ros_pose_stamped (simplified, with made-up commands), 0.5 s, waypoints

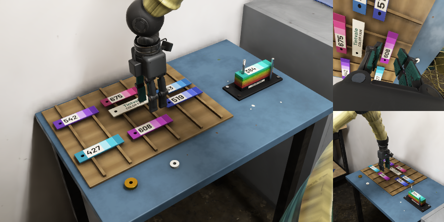R 729 -337 889, -1 0 -100, -98 20 1, 43. Base. Camera 133 187 1500, 55 -53 -64, -71 -70 -3
pose: {position: {x: 0.7294, y: -0.3370, z: 0.8890}, orientation: {x: 0.631, y: -0.776, z: -0.004, w: 0.006}}
gripper: {position: 0.0433}
base: {forward: 0.0000, left: 0.0000, turn_left: 0.000}

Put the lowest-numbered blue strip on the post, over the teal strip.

pose: {position: {x: 0.7667, y: -0.1799, z: 0.8574}, orientation: {x: 0.634, y: -0.773, z: -0.004, w: 0.005}}
